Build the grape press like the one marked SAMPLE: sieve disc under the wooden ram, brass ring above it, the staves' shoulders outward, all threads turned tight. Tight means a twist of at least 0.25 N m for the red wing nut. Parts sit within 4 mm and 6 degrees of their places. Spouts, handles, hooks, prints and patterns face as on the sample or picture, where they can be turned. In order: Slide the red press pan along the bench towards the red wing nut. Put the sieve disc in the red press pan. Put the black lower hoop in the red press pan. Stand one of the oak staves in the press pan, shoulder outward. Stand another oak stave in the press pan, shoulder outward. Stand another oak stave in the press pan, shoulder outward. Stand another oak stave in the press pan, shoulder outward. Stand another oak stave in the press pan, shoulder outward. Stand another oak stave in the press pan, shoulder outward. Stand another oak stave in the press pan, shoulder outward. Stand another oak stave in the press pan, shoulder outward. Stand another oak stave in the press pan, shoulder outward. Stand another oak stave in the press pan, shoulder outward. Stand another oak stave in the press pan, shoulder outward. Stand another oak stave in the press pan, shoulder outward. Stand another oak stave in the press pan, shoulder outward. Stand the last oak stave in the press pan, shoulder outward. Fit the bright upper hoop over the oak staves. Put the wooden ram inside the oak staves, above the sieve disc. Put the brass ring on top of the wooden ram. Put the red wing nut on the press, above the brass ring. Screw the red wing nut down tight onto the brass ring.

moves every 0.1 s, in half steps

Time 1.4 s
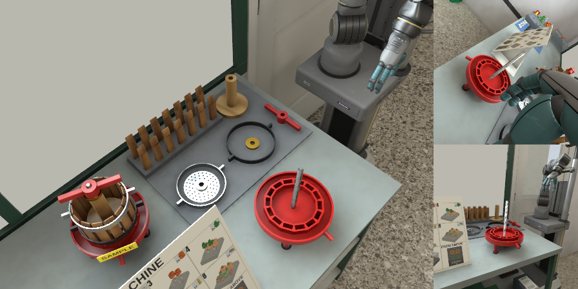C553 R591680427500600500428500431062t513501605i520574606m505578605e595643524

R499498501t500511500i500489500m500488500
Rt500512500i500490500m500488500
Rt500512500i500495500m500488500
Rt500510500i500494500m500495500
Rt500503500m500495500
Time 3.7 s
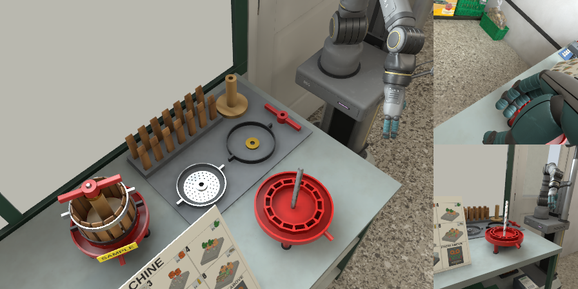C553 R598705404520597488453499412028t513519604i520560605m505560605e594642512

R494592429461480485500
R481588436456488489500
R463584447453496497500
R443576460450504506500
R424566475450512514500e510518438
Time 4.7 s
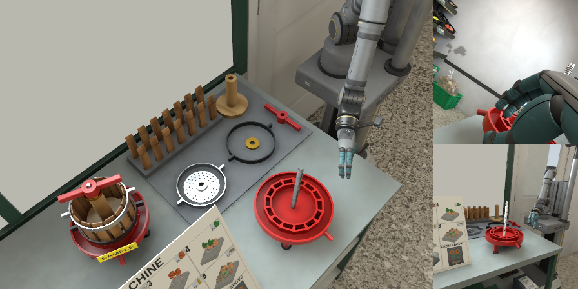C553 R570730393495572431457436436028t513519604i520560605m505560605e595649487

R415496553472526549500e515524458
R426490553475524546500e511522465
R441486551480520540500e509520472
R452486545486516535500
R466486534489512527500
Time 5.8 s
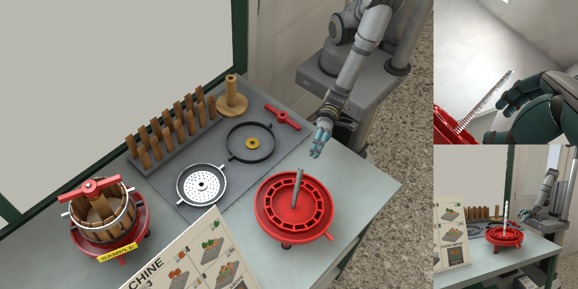C553 R553726406459550424476413456028t513519604i520560605m505560605e598655478

R488526481
R484538474
R484536474
R488524484
hold
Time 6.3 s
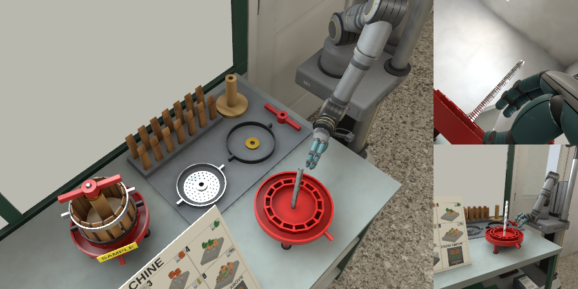C553 R550733401458550424476413456028t513519604i520560605m505560605e598661471

R497502500
hold
hold
R495514494
R490530490
R488542487
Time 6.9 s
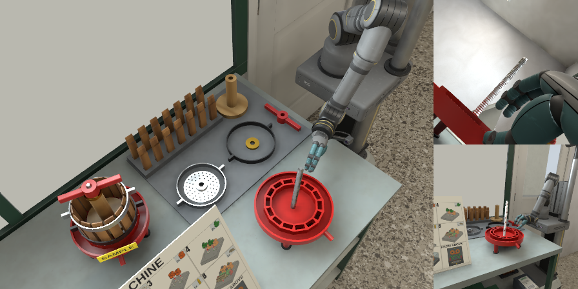C553 R549736400458550424476413456028t513519604i520560605m505560605e597663469

R488542487
R489538488
R490532490
R493522493
hold
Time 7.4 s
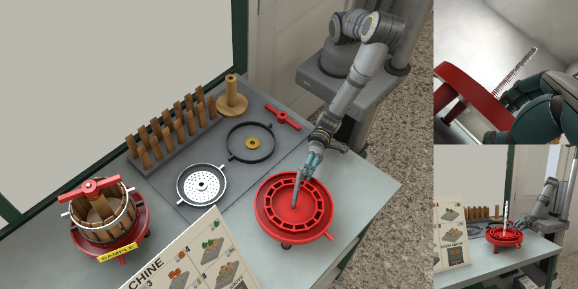C553 R548744397458550424476413456028t513519604i520560605m505560605e596671463

hold
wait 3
Rt500505500i500496500m500495500
hold
Ri500496500m500495500
Rt500504500i500495500m500495500
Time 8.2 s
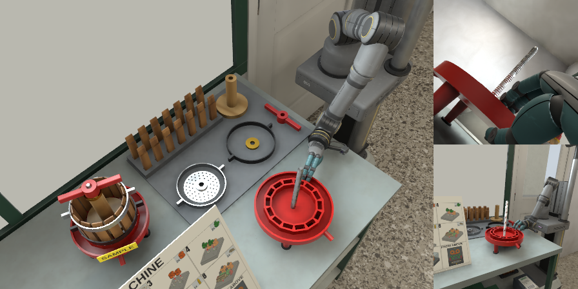C553 R548744397458550424476413456019t513524604i520555605m505555605e596671463

Rm500495500
Rt500503500i500495500m500495500
Rt500504500i500500499m500494500
Rt500504500i500501500m500494500
Rt500502500i500501500m500499499
Rt501511496i499493498m500494496
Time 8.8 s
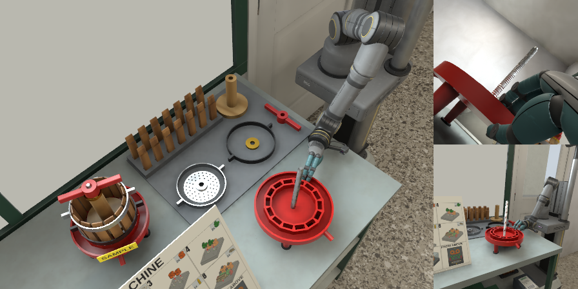C553 R548744398458550424476413456012t513527605i520554605m505549606e596671463

Rt502523490i498486496m499488493
Rt504530484i497483493m499483490
Ri498486495
hold
Ri499488496
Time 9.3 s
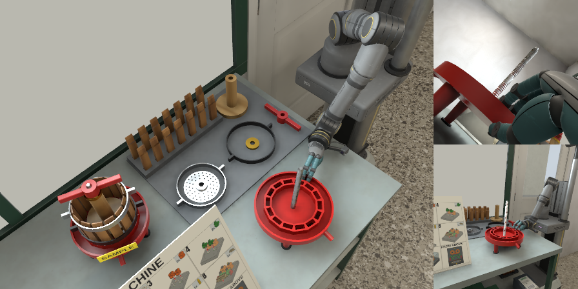C553 R548744397458550424476413456007t513529604i520550605m503549605e596671462

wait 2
R501494504
R505488506
R514482512
R525480515500502500500
R543480522499506499500t503530485i498488495m501486493e529478519
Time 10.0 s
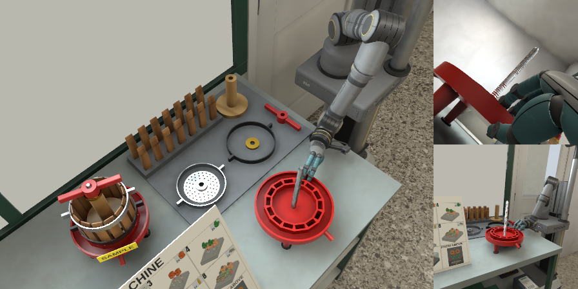C553 R549743398457551426475414455008t513527604i520550605m503546604e597669464

R559482530497510500500t504531484i498487494e536478521
R571484537497512500500
R574484537499512501500
R575486536497512503500t502525487i496483493m496486491
R577486538497510503500
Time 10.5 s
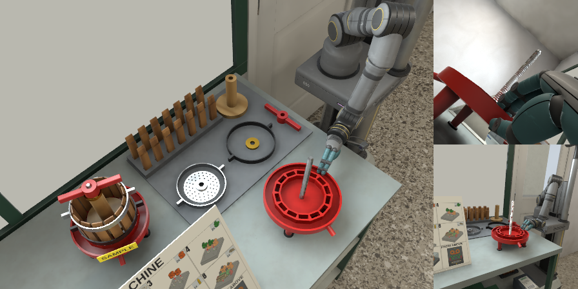C553 R560743403450552431470415457004t515533602i520553606m506547606e603666467

R575486536496510504500
R575486539497510503500
R575486536496512504500
R578486536497512503500
R578488536496512504500
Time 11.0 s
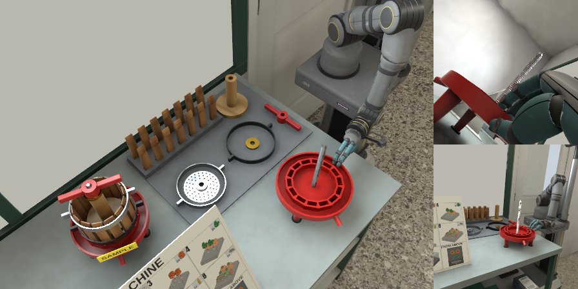C553 R573742409444552436466415460004t514533603i519554606m504546605e609665470

R578488536497512503500
R578488536497512503500
R577488535497512503500t502527486i498479492m500484491
R568490532497510503500
R559494527497508503500
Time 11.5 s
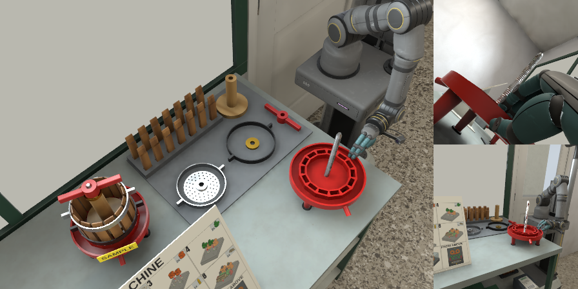C553 R585743415438552441463414464004t515534603i517554606m506547606e614665472

R539500518497504503500
R522506512t502527485i500478492m498482490
hold
R514504506
hold
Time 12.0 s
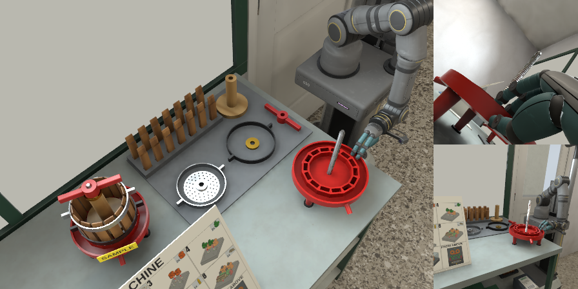C553 R586743416436551442462414466004t517536603i525556607m506547607e616666472

hold
R501498501500500500500
hold
hold
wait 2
R500498500500500500500
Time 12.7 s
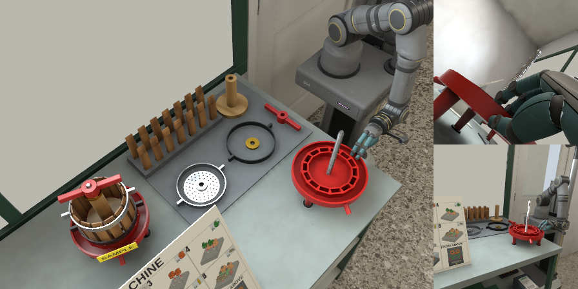C553 R586743416436552443460414467004t517535603i526556607m506547606e615666472

hold
hold
R501500501
hold
R499500501500500500500
hold
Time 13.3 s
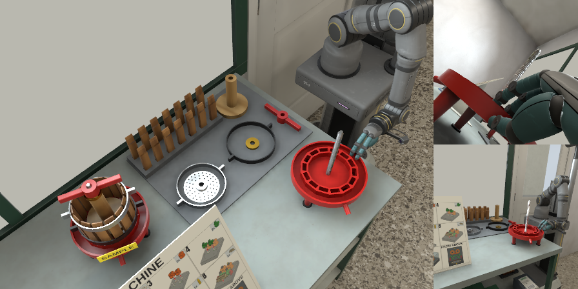C553 R585743415437553443459415467003t517535603i526555607m506546606e615665472

hold
hold
Rt500525486i491479492m498484490
Rt500513495i495490498m499492496
Rt500499500i501500500m500499500
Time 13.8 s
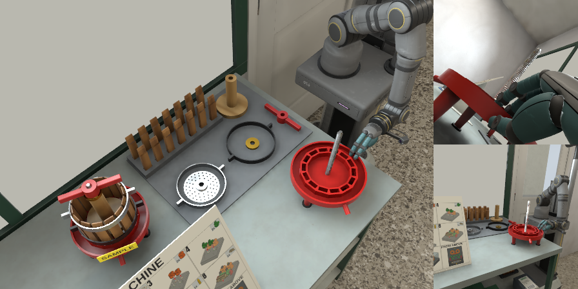C553 R585743415437553444458415467004t517535603i524556607m506547607e614665472

Ri502501500m500501500
Rt500498500i502501499m500501499
Rt500497500i501500499m500501499
Rt500496500i500501499m500502499
Rt498487501i498504498m500510498
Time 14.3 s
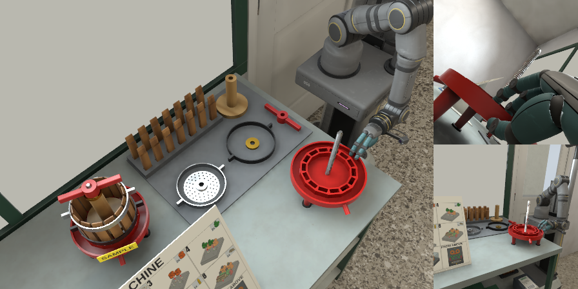C553 R585743415437553443459415467012t517531603i526560606m506552607e615665472

Rt496482501i495506498m499514497
R500498500t496488501i495504498
Rt497495501i496500500m500504500
Ri498497501m500499501
Rm500497501
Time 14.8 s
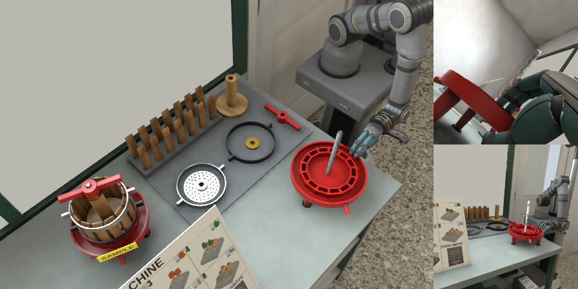C553 R585743415437553443459415467032t513517605i521562605m505562605e615665472

hold
hold
hold
R503506500501508501500
R507510499504514504500
R508512500504514504500
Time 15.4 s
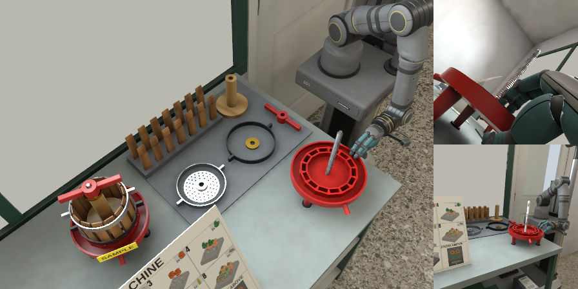C553 R586744415433552447459415468031t513518605i520563606m505561605e615667471

hold
Ri499497499
R499500501500500500500i499495499
Ri499494499
Rt500503500i500497500
Rt500505500i500499500
hold
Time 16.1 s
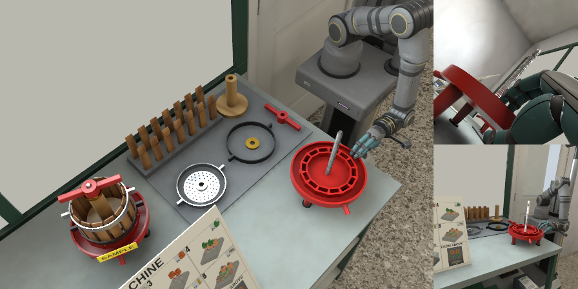C553 R586744415431552449459414469030t513521605i520565606m505562606e616668470

Rt500505500
Rt500504500
Rt499504500
Rt499504500
Rt500504500
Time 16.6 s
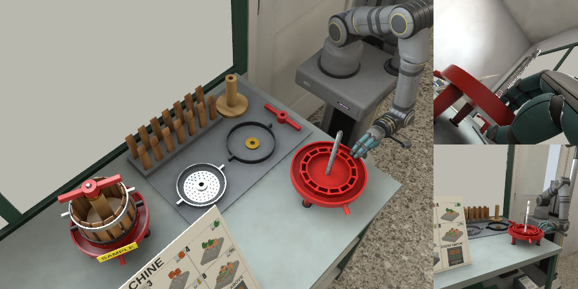C553 R586744415432552449459415469024t513527605i520565606m505562606e616668470

Rt500504500
Rt500504500
Rt500504500
Rt500504500
Rt500504500
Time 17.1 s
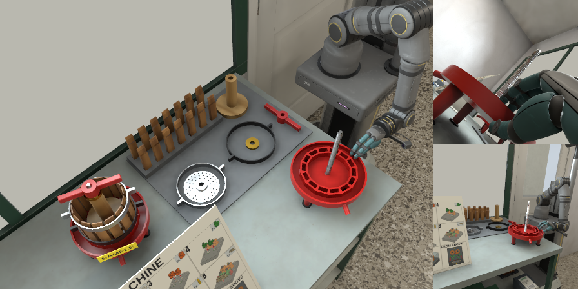C553 R586744415432552449459415469018t513533605i520565606m505562606e616668470

Rt500505500
Rt500503498i500497499m500497499
Rt501512494i499492498m500492497
Rt503521488i499486497m500487495
Rt504525485i498482496m499484494
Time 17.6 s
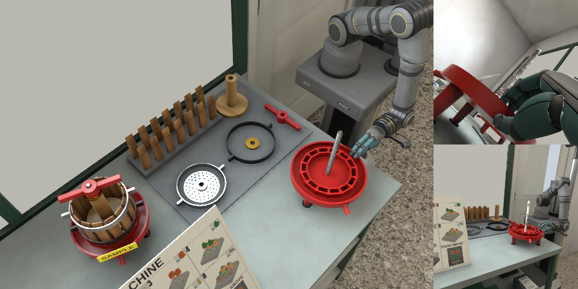C553 R586745415432552449458415469008t514541602i520563605m506558604e616668470

Rt503522487
R503498503i498483496
Rm500488495
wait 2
R503490506
R503484509
R502480517499498501500
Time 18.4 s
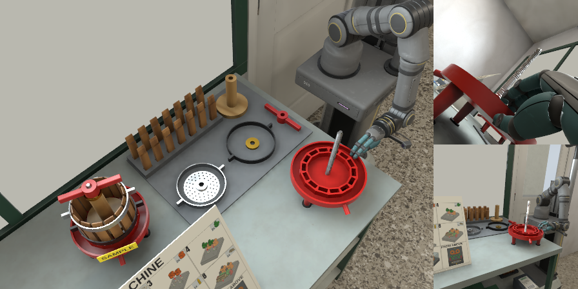C553 R586744415432553449458415468006t514540602i519561605m505556604e616667471

R502480528497494503500
R503482541497490503500
R503486547497488503500t502525484i499487496
R505496534
R507504519
